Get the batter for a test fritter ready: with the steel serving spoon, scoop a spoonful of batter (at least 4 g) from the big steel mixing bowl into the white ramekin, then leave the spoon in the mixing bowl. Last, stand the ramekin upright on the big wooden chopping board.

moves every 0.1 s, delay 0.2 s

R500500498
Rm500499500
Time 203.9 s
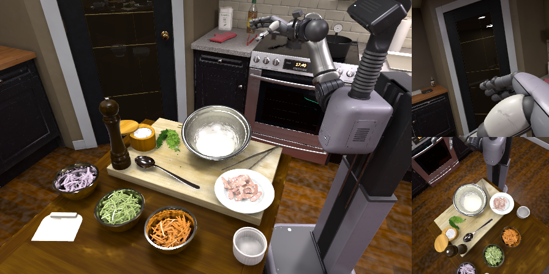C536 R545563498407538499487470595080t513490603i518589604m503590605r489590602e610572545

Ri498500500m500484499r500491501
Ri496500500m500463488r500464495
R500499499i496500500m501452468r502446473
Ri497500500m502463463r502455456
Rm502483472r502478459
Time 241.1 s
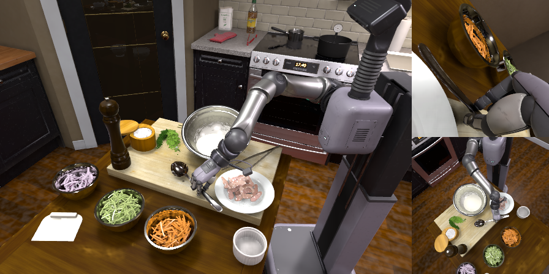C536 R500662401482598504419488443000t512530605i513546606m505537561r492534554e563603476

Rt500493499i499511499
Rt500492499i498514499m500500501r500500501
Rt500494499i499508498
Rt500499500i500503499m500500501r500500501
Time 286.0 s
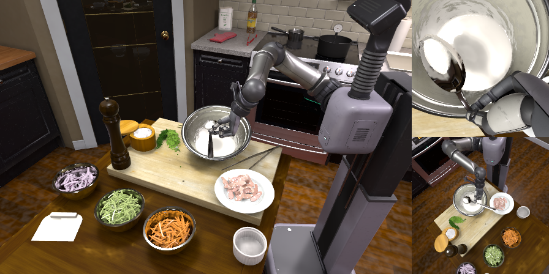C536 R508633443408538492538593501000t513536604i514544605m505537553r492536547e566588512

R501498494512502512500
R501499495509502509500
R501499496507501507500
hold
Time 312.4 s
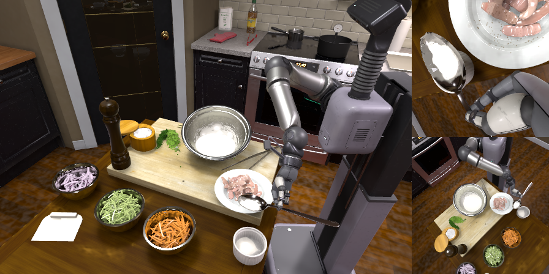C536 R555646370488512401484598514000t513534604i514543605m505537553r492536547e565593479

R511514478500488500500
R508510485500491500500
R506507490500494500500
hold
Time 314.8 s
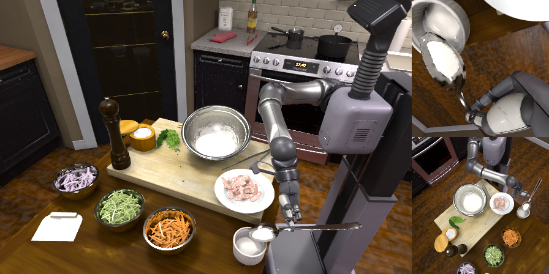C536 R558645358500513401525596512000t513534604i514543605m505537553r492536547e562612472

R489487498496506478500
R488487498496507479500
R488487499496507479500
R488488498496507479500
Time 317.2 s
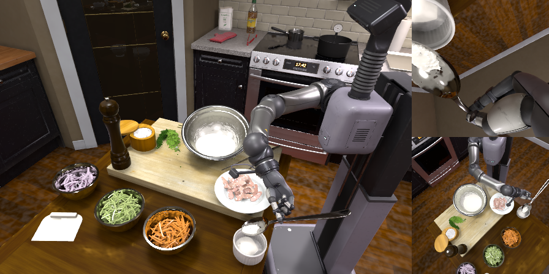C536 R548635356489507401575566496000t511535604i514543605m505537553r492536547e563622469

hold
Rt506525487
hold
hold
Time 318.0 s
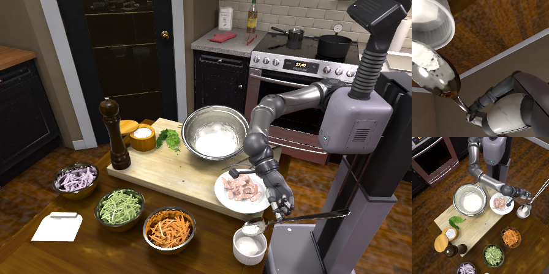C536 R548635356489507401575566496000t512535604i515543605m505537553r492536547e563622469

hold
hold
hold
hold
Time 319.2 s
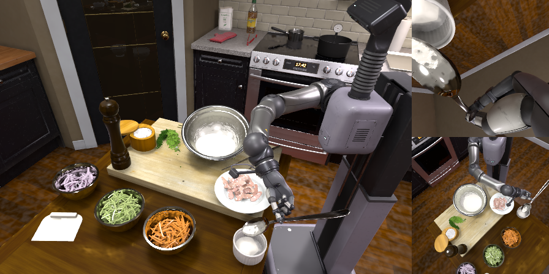C536 R549635356490508401574567498000t512535604i515543605m505537553r492536547e563622468

R515509503507491522500
R518510503508490525500
R518511504508490527500
R516512504507491528500
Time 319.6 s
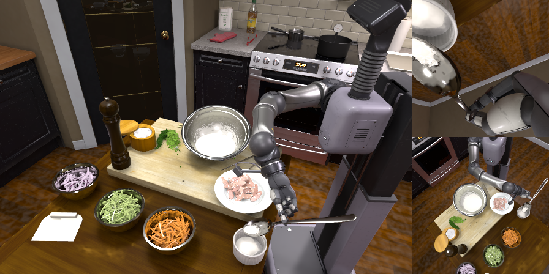C536 R554638357496513401557582509000t513535604i515543605m505537553r492536547e563618469

R513512505505492529500e502475504
R509513505504493529500
R506512506503494529500
R504511508502496528500
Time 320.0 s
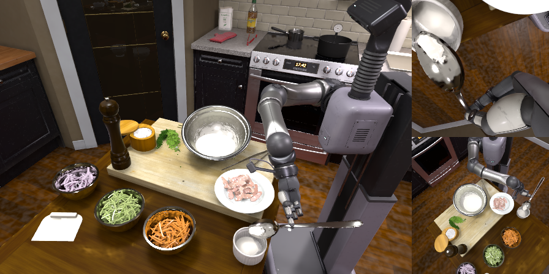C536 R558642358501518402530594518000t514534604i514543605m505537553r492536547e563612469

R501506513501500525500
R496498521501505521500
R490486532501512515500
R485475541501519509500
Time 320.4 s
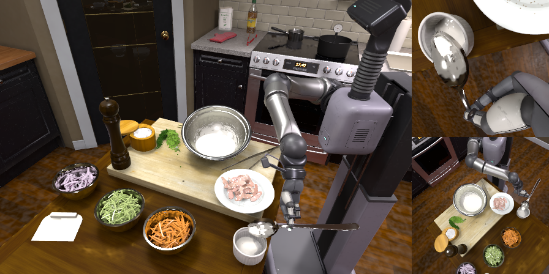C536 R559646362496520402495598520000t516534604i514543605m505537553r492536547e566599472

R481469548501524504500t501525487i505476486
R479468551501527500500
R477471551501529498500
R476475549501529497500
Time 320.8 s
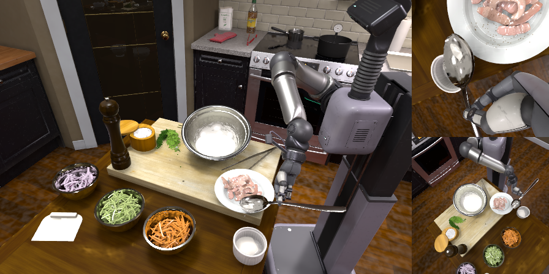C536 R552637378470520407493597523000t516535604i514543605m505537553r492536547e571583482

R474481547501530496500e515476521
R473486545501530496500
R472490544501530495500
R472493543502529494500
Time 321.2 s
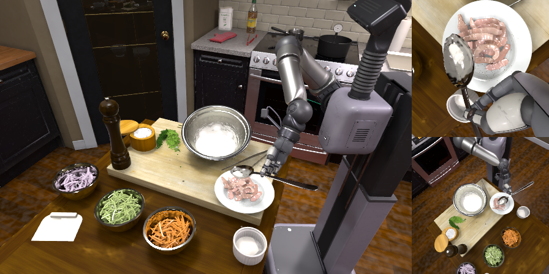C536 R542630395441523423506597525000t516535604i514543605m505537553r492536547e575574490

R472495542501528492500t499525487i505475485
R473496541500526490500
R474497540499524488500
R475498539499522487500
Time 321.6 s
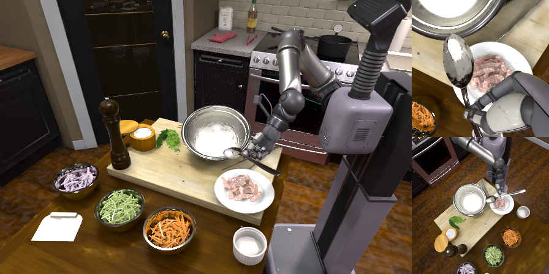C536 R532628408423529443520595522000t516535604i514543605m505537553r492536547e577572494

R476499537498519485500
R477500536496517483500
R478501535494515482500
R478501535493514481500
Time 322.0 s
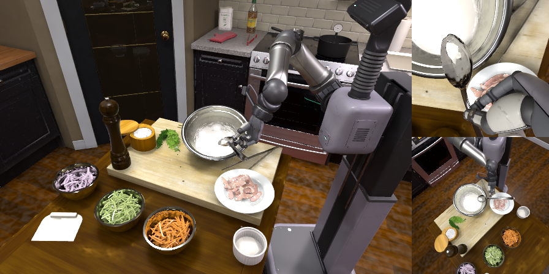C536 R523628422417542463540591513000t516535604i514543605m505537553r492536547e575574500

R480501533494512481500
R482501530494511482500t498524488
R485501524495509486500
R489500517496507490500
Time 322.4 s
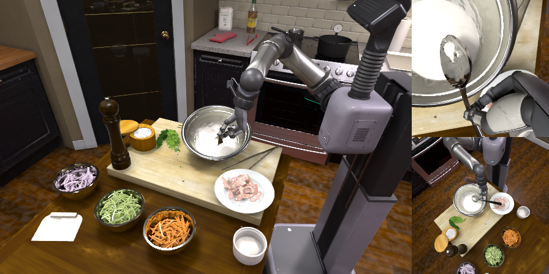C536 R515629434423558473561580498000t516535604i514543605m505537553r492536547e571580507

R494500510498504494500
hold
hold
hold
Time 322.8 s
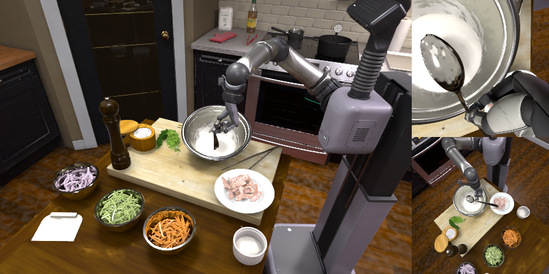C536 R511630441429566475570571490000t512535604i514543605m505537553r492536547e569584511

hold
hold
Rt504524488
R501498498
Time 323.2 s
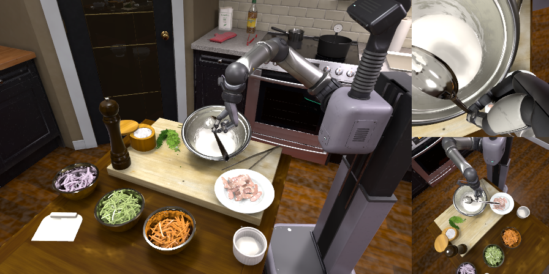C536 R511630441429566476570571490000t511535604i514543605m505537553r492536547e569584511

hold
hold
hold
hold
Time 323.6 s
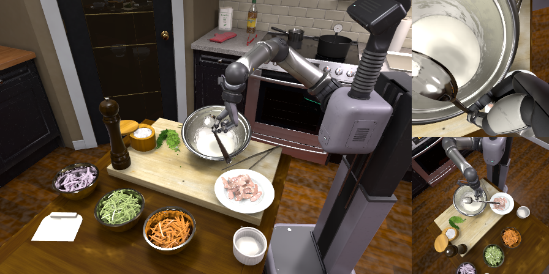C536 R511630440429566476569571490000t510535603i514543605m505537553r492536547e569584510

Rt506524488
hold
hold
hold
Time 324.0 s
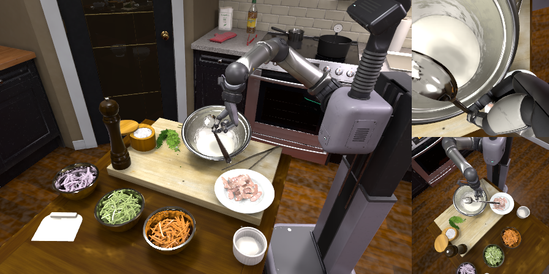C536 R511630440429566476569571490000t511535604i514543605m505537553r492536547e569584510

hold
hold
hold
hold
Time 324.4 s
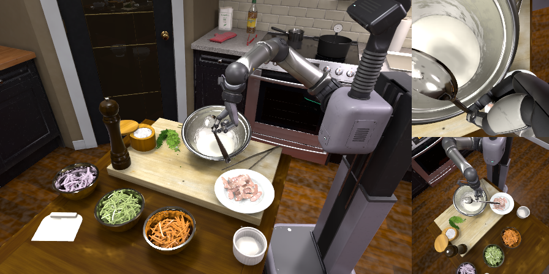C536 R511630440429566476569571490000t511535604i514543605m505537553r492536547e569584510

hold
hold
Rt507524487i505475485
hold
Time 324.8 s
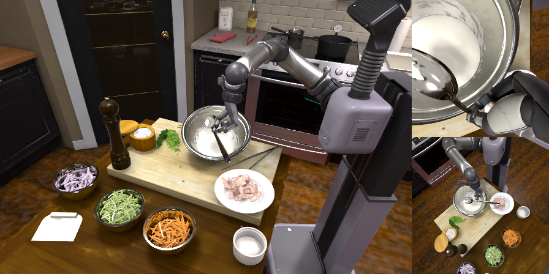C536 R511630440429566476569571490000t511535604i514543605m505537553r492536547e569584510

hold
hold
hold
hold
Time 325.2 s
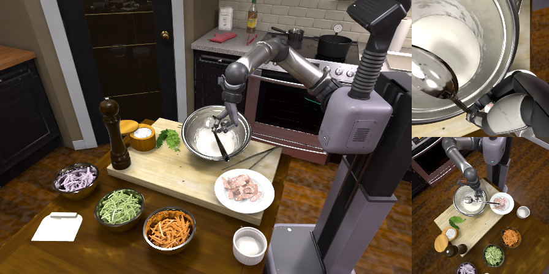C536 R511630440429566476569571490000t512535603i514543605m505537553r492536547e569584510

hold
hold
hold
hold
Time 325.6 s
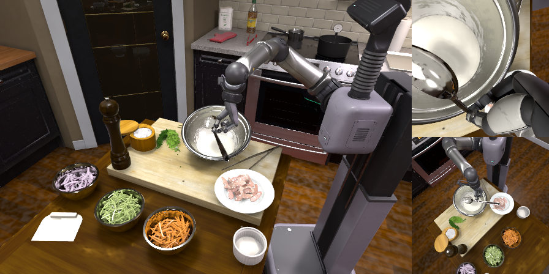C536 R511630440429566476569571490000t512535603i514543605m505537553r492536547e569584510

hold
hold
hold
hold
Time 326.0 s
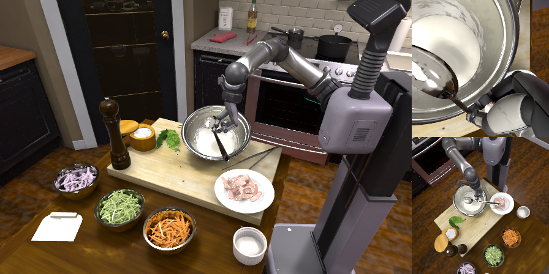C536 R511630440429566476569571490000t512535603i514543605m505537553r492536547e569584510

hold
R502504499498501499500
R503509499496503498500
R504516500493505497500
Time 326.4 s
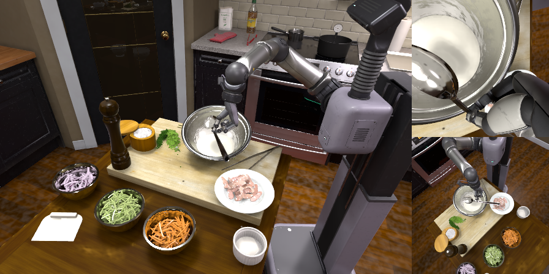C536 R511630440429566475569571490000t512535603i514543605m505537553r492536547e569584510

R505521500490506497500
R505524500489506496500
R505523500490506496500t507524488
R504521500492505497500
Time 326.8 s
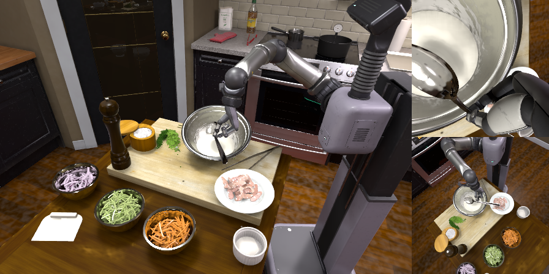C536 R512636440430566474571567480000t512535603i514543605m505537553r492536547e568586513

R503519499494504498500
R503517499496502499500
R502514499497501499500
R502512499
